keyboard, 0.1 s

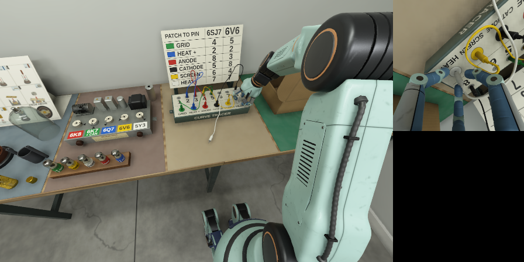R 230 546 572, -18 93 31, -48 -36 80, 33, tips 0 -29 149, 19 11 146, -20 12 147. Base. Head -10 56. Camera 621, 0 83 56, 100 0 0

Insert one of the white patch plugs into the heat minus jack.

> d1 w1 k3 l1 x3 thumb 0 2 -1
